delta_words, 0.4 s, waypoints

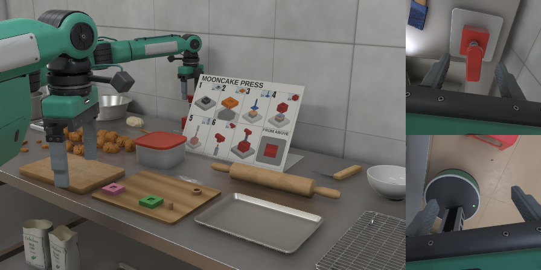R -203 274 705, 0 100 0, -13 0 -99, 110. L -48 412 1847, 0 100 0, 61 0 79, 68. Base. Camera 575, 0 30 95, 100 0 0

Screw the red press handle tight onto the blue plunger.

R right 0 tipaway 0 L left 1 ccw 1 close 40 B500500500
